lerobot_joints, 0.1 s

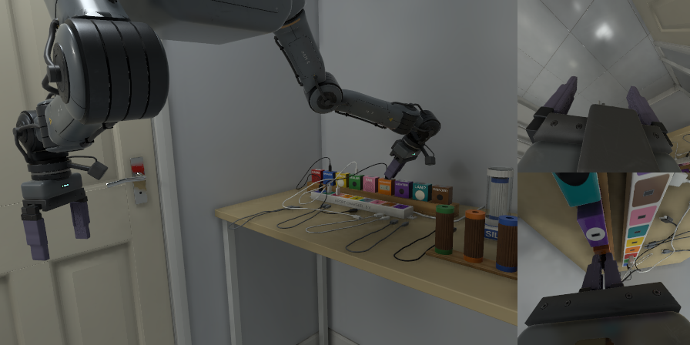R joints 8 35 134 54 4 -93 -124, -4 -767 113, 57 -7 -82, 12 99 0, 11. L joints -48 5 -6 134 15 -85 23, 160 241 143, 0 0 -100, 50 -87 0, 94. Torso joints 669. Base. Camera -570 451 375, 69 -70 -18, -72 -70 -6
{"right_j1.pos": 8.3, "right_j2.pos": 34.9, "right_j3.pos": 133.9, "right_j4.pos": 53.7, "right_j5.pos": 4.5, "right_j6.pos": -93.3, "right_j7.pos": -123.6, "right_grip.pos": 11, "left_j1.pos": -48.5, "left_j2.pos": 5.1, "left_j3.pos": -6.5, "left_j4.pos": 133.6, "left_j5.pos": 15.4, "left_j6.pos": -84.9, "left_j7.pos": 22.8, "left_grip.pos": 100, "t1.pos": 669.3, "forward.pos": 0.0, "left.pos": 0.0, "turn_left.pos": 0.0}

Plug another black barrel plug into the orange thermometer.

{"right_j1.pos": 8.3, "right_j2.pos": 34.9, "right_j3.pos": 133.8, "right_j4.pos": 53.6, "right_j5.pos": 4.5, "right_j6.pos": -93.2, "right_j7.pos": -123.5, "right_grip.pos": 28, "left_j1.pos": -48.5, "left_j2.pos": 5.1, "left_j3.pos": -6.5, "left_j4.pos": 133.6, "left_j5.pos": 15.4, "left_j6.pos": -84.9, "left_j7.pos": 22.8, "left_grip.pos": 100, "t1.pos": 669.2, "forward.pos": 0.0, "left.pos": 0.0, "turn_left.pos": 0.0}
